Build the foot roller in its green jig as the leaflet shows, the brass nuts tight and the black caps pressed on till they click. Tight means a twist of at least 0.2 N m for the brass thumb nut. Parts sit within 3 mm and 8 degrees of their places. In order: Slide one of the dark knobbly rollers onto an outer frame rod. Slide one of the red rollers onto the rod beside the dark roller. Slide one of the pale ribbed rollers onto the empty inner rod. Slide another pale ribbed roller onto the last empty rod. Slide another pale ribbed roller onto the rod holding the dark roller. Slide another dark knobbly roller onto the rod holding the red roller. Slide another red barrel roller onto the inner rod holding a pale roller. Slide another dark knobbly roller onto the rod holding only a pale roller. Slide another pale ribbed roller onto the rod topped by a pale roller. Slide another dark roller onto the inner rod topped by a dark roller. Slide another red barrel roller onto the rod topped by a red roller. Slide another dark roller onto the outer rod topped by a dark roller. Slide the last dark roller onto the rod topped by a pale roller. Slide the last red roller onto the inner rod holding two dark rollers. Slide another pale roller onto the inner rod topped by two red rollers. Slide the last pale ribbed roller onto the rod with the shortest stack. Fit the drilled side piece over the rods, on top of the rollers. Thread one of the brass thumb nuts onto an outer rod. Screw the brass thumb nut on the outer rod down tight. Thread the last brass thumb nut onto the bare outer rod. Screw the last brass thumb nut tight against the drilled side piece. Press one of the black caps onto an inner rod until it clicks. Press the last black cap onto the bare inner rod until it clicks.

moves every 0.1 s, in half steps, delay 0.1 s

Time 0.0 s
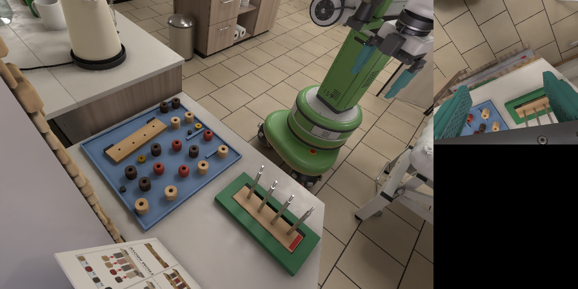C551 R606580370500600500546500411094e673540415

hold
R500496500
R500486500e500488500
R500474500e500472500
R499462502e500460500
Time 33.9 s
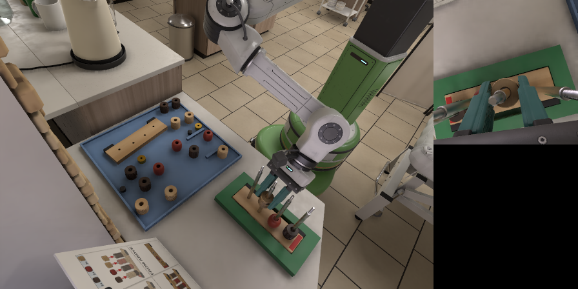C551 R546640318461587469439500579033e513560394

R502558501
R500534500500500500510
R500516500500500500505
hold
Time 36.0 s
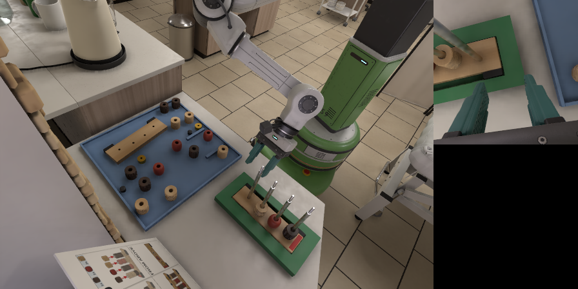C551 R543644348462587467434500575048e504560417

R427506576500494500500e494508649
R431506569500494500500e510516648
R445506555500496500500e513508613
R461502539e513502577
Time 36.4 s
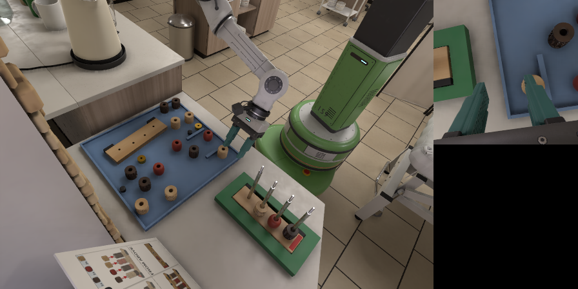C551 R527645364464587466432500573048e503561447

R480500521e509504539
R494500506500500500500
hold
hold
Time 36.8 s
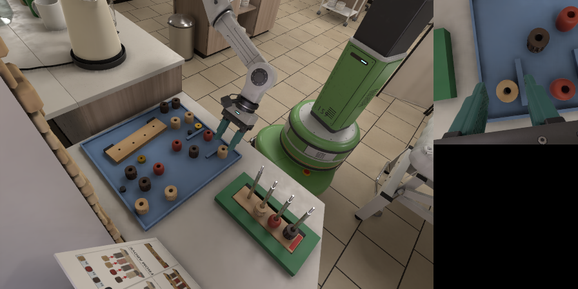C551 R522646369464587465431500572048e505561457

R500520500
R500542500
R500550500
R500544500
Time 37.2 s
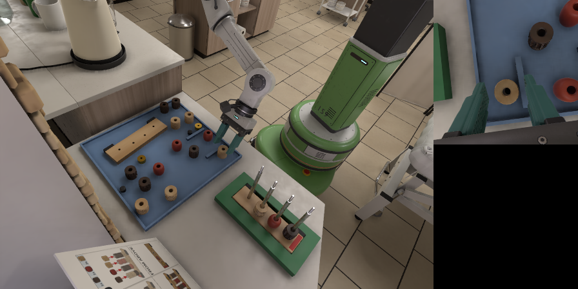C551 R522652369464587466431500572048e506564457

R503526499
hold
R500500500
R499500502500500500475
hold
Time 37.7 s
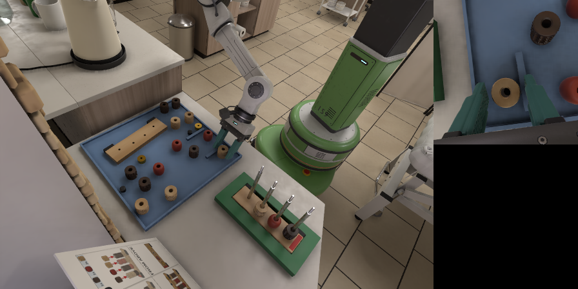C551 R522656369464587465431500572048e507568456

hold
hold
hold
hold
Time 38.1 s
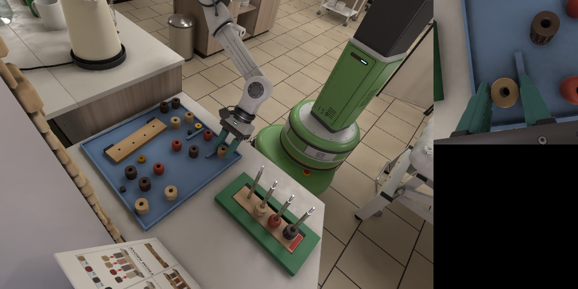C551 R522656369464587465431500572034e507568456

hold
hold
R500474500
R500446500
R500416500
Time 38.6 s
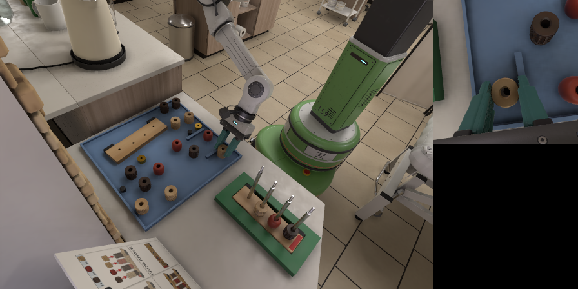C551 R522653369464587465431500572033e506565456

R501398498
R503388492
R506394489
R506426489
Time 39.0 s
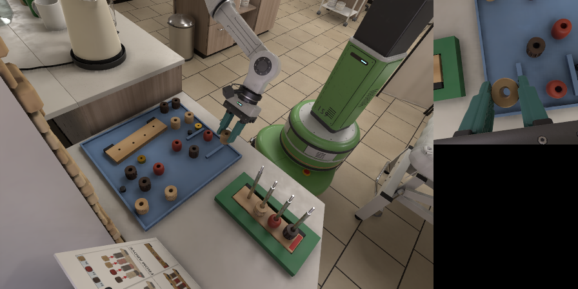C551 R523631368464587465431500572033e502549456

R503462491
R503480492
R503480492
R504482495
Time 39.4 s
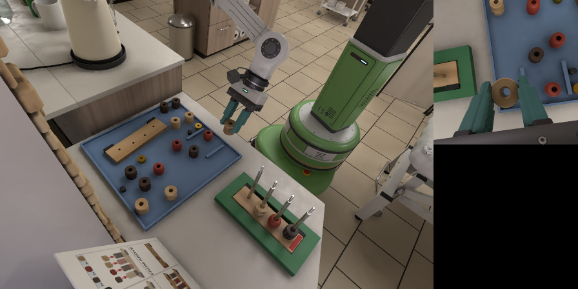C551 R523623367464587465431500572033e501545454

R502482494
R503482492e495478490
R503482492e494464481
R505482491e492440463
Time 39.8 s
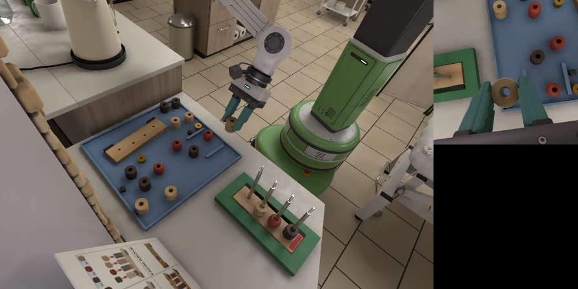C551 R524620365464587465431500572033e500542453

R510488491500498500500e493380423
R508488494e510330387
R502472488e534320378
R511452462e547358391
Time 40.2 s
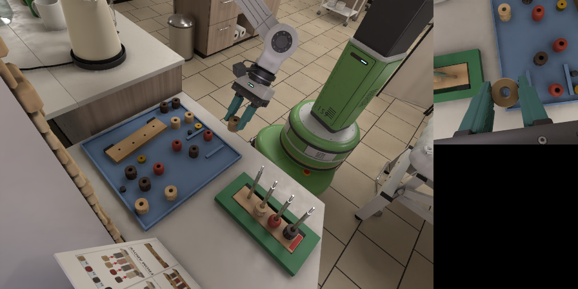C551 R525617364464586465430500572033e500519437

R526444431e538422416
R541460408e514500431
R546484400e496558433
R547498398e490588433
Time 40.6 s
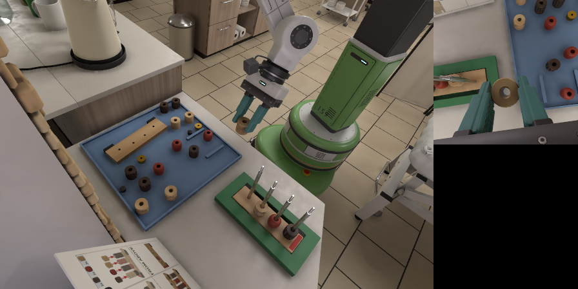C551 R530607351464587465430500572033e506501419

R542502405e498578434
R533502425
R523502447
R511500474
